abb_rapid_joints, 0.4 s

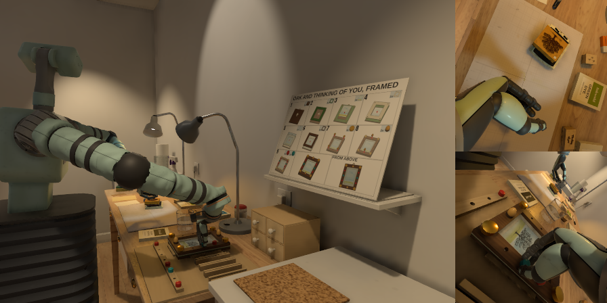R joints 58 55 -69 65 141 -69 -68, 513 -263 45, 0 0 -100, 0 100 0, 8, tips 12 25 104, 18 46 105, 3 46 105. L joints 62 67 -87 128 54 -88 -86, 446 241 112, 90 -15 -42, 33 -41 85, 13, tips 10 -16 105, 17 -43 105, 3 -42 105. Torso joints 270. Base. Camera 198 -1168 445, 41 91 -9, 91 -41 -1
T_ROB_R: MoveAbsJ [57.6,54.7,-69.4,65.0,141.0,-69.3,-68.0], vmax, fine, tool0;
T_ROB_R: g_MoveTo 8.3;
T_ROB_R: Set_thumb [11.9,25.4,104.2];
T_ROB_R: Set_index [18.4,46.1,104.9];
T_ROB_R: Set_middle [3.3,46.4,104.9];
T_ROB_L: MoveAbsJ [61.7,67.2,-86.9,128.4,54.0,-88.2,-85.9], vmax, fine, tool0;
T_ROB_L: g_MoveTo 13.5;
T_ROB_L: Set_thumb [10.0,-16.3,105.0];
T_ROB_L: Set_index [17.2,-43.1,105.5];
T_ROB_L: Set_middle [2.7,-41.6,104.8];
Set_torso [269.6];
Set_base [0.0,0.0,0.0];

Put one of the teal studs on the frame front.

T_ROB_R: MoveAbsJ [57.7,55.0,-69.5,65.5,141.0,-69.2,-67.9], vmax, fine, tool0;
T_ROB_R: g_MoveTo 12.8;
T_ROB_R: Set_thumb [11.7,22.1,103.7];
T_ROB_R: Set_index [18.5,48.7,104.6];
T_ROB_R: Set_middle [3.2,48.9,104.4];
T_ROB_L: MoveAbsJ [61.7,67.2,-86.9,128.5,54.0,-88.2,-85.9], vmax, fine, tool0;
T_ROB_L: g_MoveTo 13.2;
T_ROB_L: Set_thumb [10.0,-16.1,105.0];
T_ROB_L: Set_index [17.2,-42.4,105.2];
T_ROB_L: Set_middle [3.1,-41.0,104.6];
Set_base [0.0,0.1,0.0];
